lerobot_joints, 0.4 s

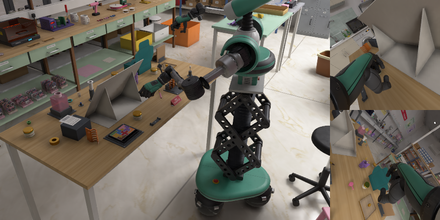R joints 100 85 -81 121 79 -52 11, 498 -283 340, 32 -4 -95, 84 47 27, 24, tips 16 20 106, 17 74 108, 6 43 74, -10 40 66, -22 39 60. L joints 61 46 -81 105 14 -87 116, 550 217 87, 33 0 -94, -64 -74 -22, 12, tips 17 -28 107, 17 -66 108, 7 -43 74, -10 -41 66, -21 -39 60. Torso joints 313. Base. Camera -55 1709 1004, 26 -81 -53, -95 -30 0
{"right_j1.pos": 99.6, "right_j2.pos": 84.7, "right_j3.pos": -81.5, "right_j4.pos": 121.4, "right_j5.pos": 78.6, "right_j6.pos": -51.9, "right_j7.pos": 10.8, "right_grip.pos": 25, "right_thumb_x.pos": 16.3, "right_thumb_y.pos": 19.5, "right_thumb_z.pos": 106.3, "right_index_x.pos": 16.7, "right_index_y.pos": 73.8, "right_index_z.pos": 108.2, "right_middle_x.pos": 6.5, "right_middle_y.pos": 43.3, "right_middle_z.pos": 73.8, "right_ring_x.pos": -10.0, "right_ring_y.pos": 40.0, "right_ring_z.pos": 66.1, "right_little_x.pos": -21.7, "right_little_y.pos": 38.9, "right_little_z.pos": 59.9, "left_j1.pos": 61.4, "left_j2.pos": 46.4, "left_j3.pos": -80.8, "left_j4.pos": 105.2, "left_j5.pos": 13.5, "left_j6.pos": -87.4, "left_j7.pos": 116.3, "left_grip.pos": 13, "left_thumb_x.pos": 17.1, "left_thumb_y.pos": -27.6, "left_thumb_z.pos": 106.7, "left_index_x.pos": 17.3, "left_index_y.pos": -66.0, "left_index_z.pos": 107.8, "left_middle_x.pos": 6.6, "left_middle_y.pos": -43.4, "left_middle_z.pos": 74.1, "left_ring_x.pos": -9.6, "left_ring_y.pos": -40.6, "left_ring_z.pos": 65.6, "left_little_x.pos": -21.5, "left_little_y.pos": -39.2, "left_little_z.pos": 59.6, "t1.pos": 313.4, "forward.pos": 0.0, "left.pos": 0.0, "turn_left.pos": 0.0}

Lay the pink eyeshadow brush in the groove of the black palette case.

{"right_j1.pos": 99.6, "right_j2.pos": 84.7, "right_j3.pos": -81.5, "right_j4.pos": 121.3, "right_j5.pos": 78.6, "right_j6.pos": -51.8, "right_j7.pos": 10.7, "right_grip.pos": 25, "right_thumb_x.pos": 16.5, "right_thumb_y.pos": 19.1, "right_thumb_z.pos": 106.3, "right_index_x.pos": 16.6, "right_index_y.pos": 73.9, "right_index_z.pos": 108.1, "right_middle_x.pos": 6.5, "right_middle_y.pos": 43.3, "right_middle_z.pos": 74.0, "right_ring_x.pos": -10.0, "right_ring_y.pos": 40.0, "right_ring_z.pos": 66.1, "right_little_x.pos": -21.5, "right_little_y.pos": 38.9, "right_little_z.pos": 60.0, "left_j1.pos": 63.1, "left_j2.pos": 34.2, "left_j3.pos": -82.8, "left_j4.pos": 103.6, "left_j5.pos": 15.8, "left_j6.pos": -89.3, "left_j7.pos": 110.4, "left_grip.pos": 13, "left_thumb_x.pos": 17.1, "left_thumb_y.pos": -27.4, "left_thumb_z.pos": 106.7, "left_index_x.pos": 17.1, "left_index_y.pos": -66.2, "left_index_z.pos": 107.7, "left_middle_x.pos": 6.6, "left_middle_y.pos": -43.5, "left_middle_z.pos": 74.3, "left_ring_x.pos": -9.7, "left_ring_y.pos": -40.6, "left_ring_z.pos": 65.5, "left_little_x.pos": -21.1, "left_little_y.pos": -39.0, "left_little_z.pos": 59.7, "t1.pos": 313.8, "forward.pos": 0.0, "left.pos": 0.0, "turn_left.pos": 0.0}
